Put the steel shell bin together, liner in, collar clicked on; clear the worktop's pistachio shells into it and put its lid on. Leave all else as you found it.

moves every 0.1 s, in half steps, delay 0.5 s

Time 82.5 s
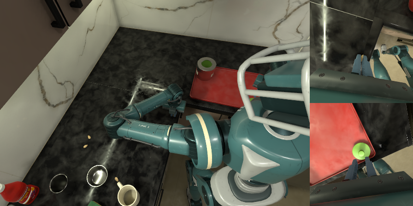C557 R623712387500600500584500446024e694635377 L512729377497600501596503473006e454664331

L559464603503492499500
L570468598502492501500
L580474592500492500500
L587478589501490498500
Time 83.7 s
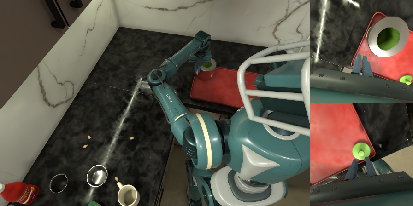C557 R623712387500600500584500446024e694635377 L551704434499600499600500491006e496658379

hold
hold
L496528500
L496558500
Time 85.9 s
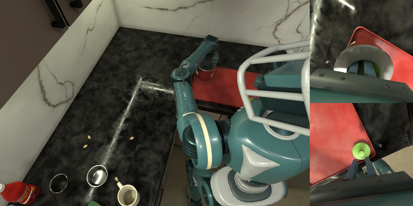C557 R623712387500600500584500446024e694635377 L564722446500600500600500496017e522663384

hold
hold
hold
hold
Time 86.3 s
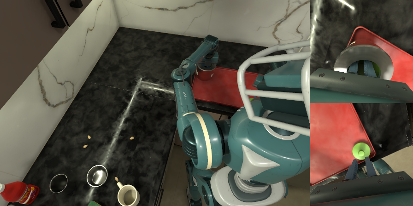C557 R623712387500600500584500446024e694635377 L564722446500600500600500496017e522663384

L500468500
L500436500
L500420500
L496422495500498500500
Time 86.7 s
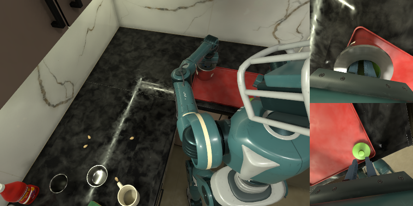C557 R623712387500600500584500446024e694635377 L564722446500600500600500496017e522663384

L479440480500490500500
L459466462500482500500
L434490440498472499500
L418506423498466499500
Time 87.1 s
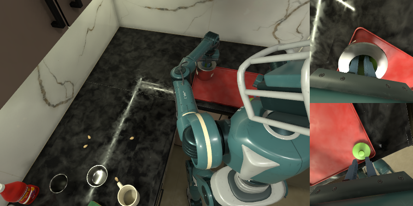C557 R623712387500600500584500446024e694635377 L564715446500600500600500496017e521660385

L411516415498464499500
L410520414498464499500
L408522413498464499500
L409522416496462498500
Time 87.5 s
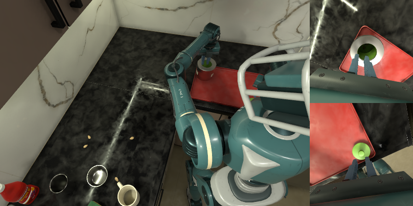C557 R623712387500600500584500446024e694635377 L559702442500600501600500503017e512654384

L409522416496462498500
L409520416497464501500
L409520416497464501500
L409522416498462499500
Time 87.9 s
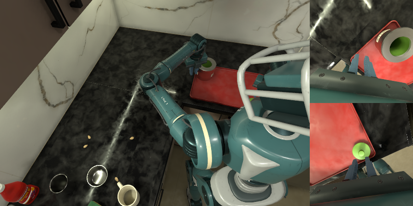C557 R623712387500600499584500446024e695635377 L540704425500600501595500530017e485658373

L409522416498462499500
L409520416497464501500
L410520417499464502500
L410520417500464500500
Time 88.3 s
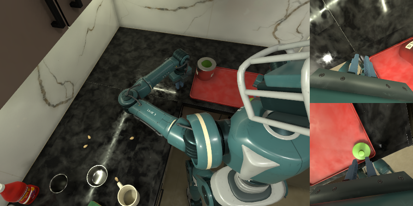C557 R623712387500600499584500446024e695635377 L520708406500600501583500555017e465661354

L409520416498462499500
L408520418498462499500
L410518418500464500500
L410518418500464500500
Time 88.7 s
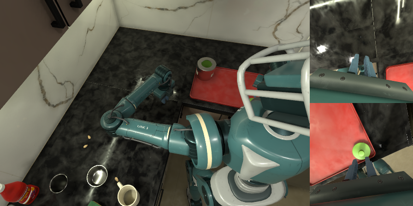C557 R623712387500600499584500446024e695635377 L499713387500600500564500577017e453659328

L411520419500464500500e528464408
L416518424499466502500
L432514440499474502500
L453510457500482500500
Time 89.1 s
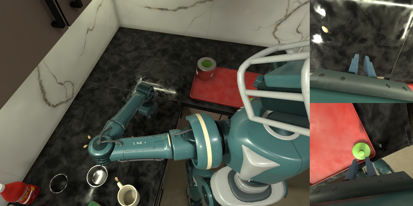C557 R623712387500600499584500446024e695635377 L479718368500600500540500592017e450651299

L475506478500490500500
hold
L499500502
hold
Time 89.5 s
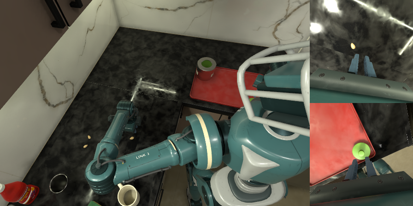C557 R623712387500600500584500446024e695636377 L460722350500600500514500599017e456642279

L500500500
hold
L507512499500498500507
L520534501
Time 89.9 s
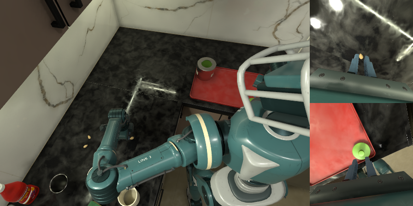C557 R623712387500600500584500446024e695636377 L453723344500600500505500600017e458640274

L521542502498498499500
L509536500
L503522499
L501508498
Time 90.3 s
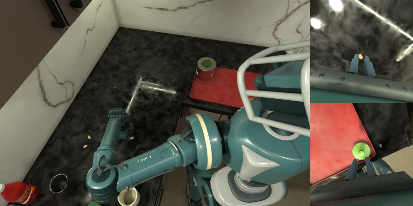C557 R623712387500600500584500446024e694636377 L453723344500600500505500600017e458640274

hold
hold
L500500500501500498497
L500498500501504498500
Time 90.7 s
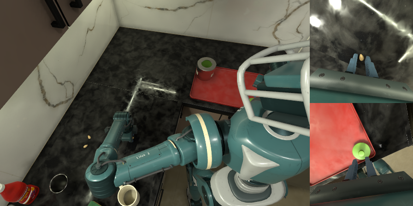C557 R623712387500600500584500446024e694636377 L456731344500600499503501600024e456641278

L501498503502524501497
L500498500502546501500e501504498
L500498500500556500500
L498498499500556500500
L500500500502556501500
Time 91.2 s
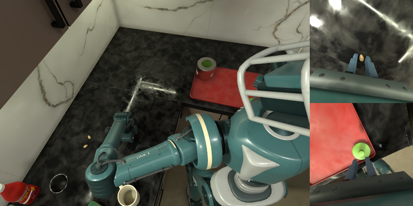C557 R623712387500600500584500446024e694636377 L456731344500600499503501600021e456641278

L500500500502558501500
L500500500499558502497
L504500502499554502500
L519500515500532500500
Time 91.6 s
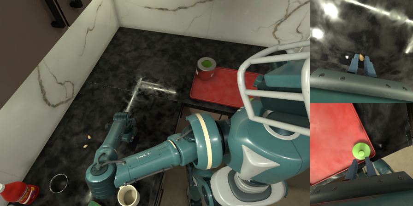C557 R623712387500600500584500446024e694635377 L456731344500600500532500595018e456641278

L539500529500510500500e489520521
L556500541
L565502548
L566502551
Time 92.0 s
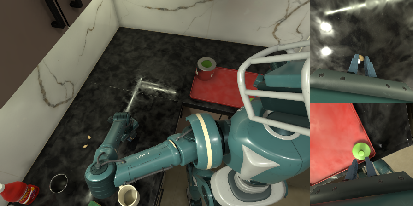C557 R623712387500600500584500446024e694635377 L456731344500600500570500572015e456640278

L566500551
L569500550
L568500552
L568500552
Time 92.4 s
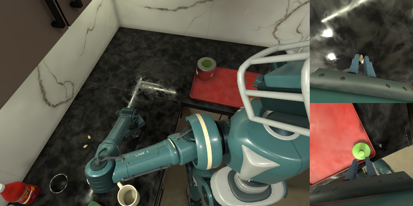C557 R623712387500600500584500446024e694636377 L464731350500600500579500561015e454644283

L566500551
L563500547
L559500542498504499500e508522574
L549500535498520499500e509516561
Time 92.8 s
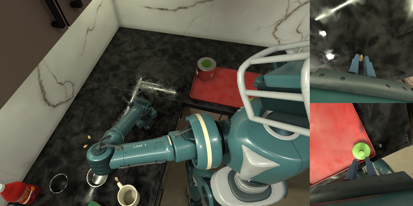C557 R623712387500600500584500446024e694635377 L479731362499600500579501561015e450651297

L538500527501536498500
L529500518503546499500
L526500511502548501500
L523500508500548500500
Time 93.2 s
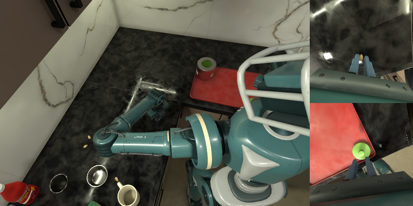C557 R623712387500600500584500446024e694635377 L494731373499600500579500561015e450659314

L522502505500550500500
L520500501500550500500
L519500499500550500500
L517500498500548500500
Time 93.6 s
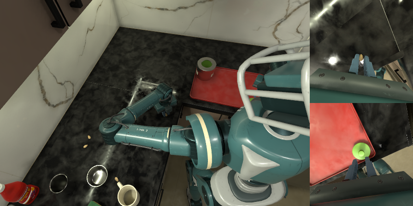C557 R623712387500600500584500446024e694635377 L503731379500600500591500541015e452662325

L517500498501544498500
L512502499501526498500
L503504499500508500500
hold
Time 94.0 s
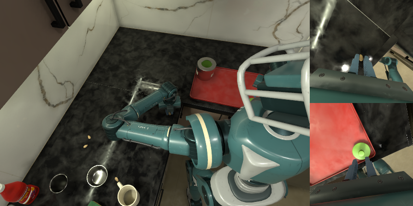C557 R623712387500600500584500446024e694635377 L508731380500600500600500504015e454664330

L500502500
L500502500
hold
hold
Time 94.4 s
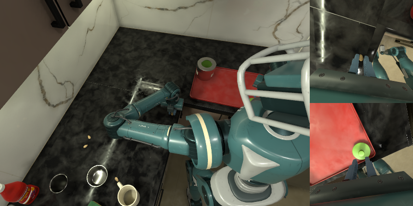C557 R623712387500600500584500446024e694635377 L511731380500600500596500474015e454664332

L499500497
L498498495
L506498492
L520500492
L524500492503500504500
L520500492503500508500
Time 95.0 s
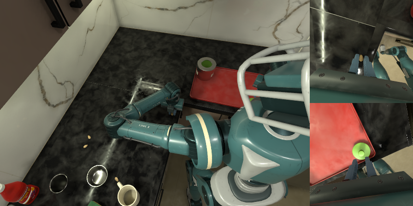C557 R623712387500600500584500446024e694635377 L511731380500600500596500473015e455665332

L516500495503500515500
L511500497505500521500
L508502497508502524500
L506502497508500527500e527508548
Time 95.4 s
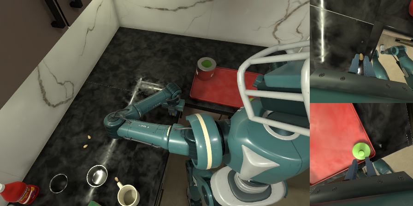C557 R623712387500600500584500446024e694635377 L513731379500600500596500473015e455665332

L505504498508500527500
L504504500508500527500
L503504499506500523500
L502506501505500516500
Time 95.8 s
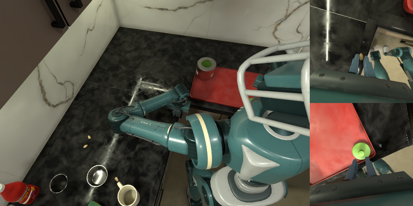C557 R623712387500600500584500446024e694635377 L517731378489599503596511473015e458667338

L500506500503500508500
L497506501
hold
hold
